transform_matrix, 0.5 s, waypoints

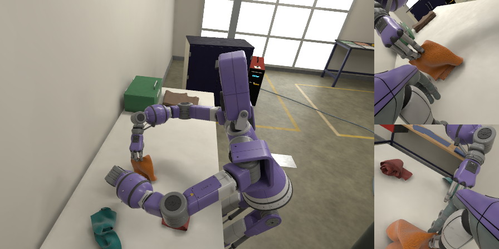R 542 -81 123, -11 3 -99, 4 100 3, 1, tips 12 33 125, 22 48 125, 3 50 127, -13 47 121. L 567 97 88, 7 -3 -100, 6 100 -3, 40, tips 15 -19 124, 21 -74 125, 4 -75 125, -12 -75 122. Base. Camera 318 872 991, -1 -84 -54, -99 -5 9
right matrix: -0.993 0.036 -0.110 0.542 0.032 0.999 0.035 -0.081 0.111 0.031 -0.993 0.123; gripper: 0.001; thumb: 0.012 0.033 0.125; index: 0.022 0.048 0.125; middle: 0.003 0.050 0.127; ring: -0.013 0.047 0.121
left matrix: -0.996 0.056 0.069 0.567 0.054 0.998 -0.033 0.097 -0.071 -0.029 -0.997 0.088; gripper: 0.040; thumb: 0.015 -0.019 0.124; index: 0.021 -0.074 0.125; middle: 0.004 -0.075 0.125; ring: -0.012 -0.075 0.122
base: 0.000 0.000 0.000

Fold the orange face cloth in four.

right matrix: -0.998 0.040 -0.044 0.586 0.038 0.999 0.033 -0.081 0.045 0.031 -0.998 0.083; gripper: 0.000; thumb: 0.019 0.074 0.106; index: 0.019 0.027 0.114; middle: 0.005 0.036 0.119; ring: -0.012 0.047 0.121
left matrix: -0.996 0.056 0.069 0.567 0.054 0.998 -0.034 0.098 -0.071 -0.030 -0.997 0.088; ring: -0.013 -0.074 0.122
